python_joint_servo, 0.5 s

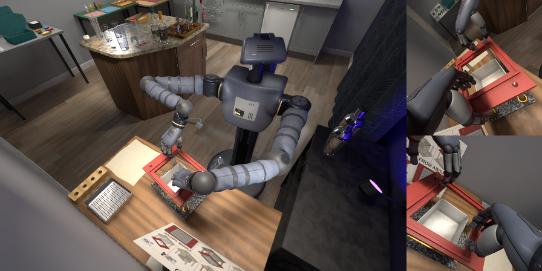R joints 99 60 -87 133 61 -90 85, 472 -216 235, 6 2 -100, 97 -23 5, 27, tips 15 25 124, 21 66 125, 4 68 125, -13 68 122, -27 69 109. L joints 87 2 -64 48 103 -88 -56, 588 -71 240, -3 -1 -100, 24 97 -2, 68, tips 15 -5 124, 21 -88 125, 4 -89 125, -12 -89 122, -27 -90 109. Torso joints 641. Base. Camera 860 159 950, -57 -32 -75, -46 89 -2
right.servo_j([1.731, 1.047, -1.510, 2.319, 1.073, -1.579, 1.489])
right.gripper.move(0.027)
right.move_thumb(0.015, 0.025, 0.124)
right.move_index(0.021, 0.066, 0.125)
right.move_middle(0.004, 0.068, 0.125)
right.move_ring(-0.013, 0.068, 0.122)
right.move_little(-0.027, 0.069, 0.109)
left.servo_j([1.513, 0.028, -1.117, 0.833, 1.798, -1.533, -0.986])
left.gripper.move(0.068)
left.move_thumb(0.015, -0.005, 0.124)
left.move_index(0.021, -0.088, 0.125)
left.move_middle(0.004, -0.089, 0.125)
left.move_ring(-0.012, -0.089, 0.122)
left.move_little(-0.027, -0.090, 0.109)
torso.move(0.641)
base.move(0.000, 0.000, 0.000)

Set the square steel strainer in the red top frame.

right.servo_j([1.686, 1.241, -1.539, 2.086, 0.991, -1.221, 1.089])
right.gripper.move(0.016)
right.move_thumb(0.015, 0.030, 0.124)
right.move_index(0.021, 0.064, 0.125)
right.move_middle(0.004, 0.064, 0.125)
right.move_ring(-0.013, 0.065, 0.122)
right.move_little(-0.027, 0.066, 0.109)
left.servo_j([1.494, 0.189, -1.093, 1.063, 1.786, -1.480, -0.803])
left.move_thumb(0.015, -0.006, 0.124)
left.move_index(0.021, -0.089, 0.125)
left.move_little(-0.028, -0.091, 0.109)
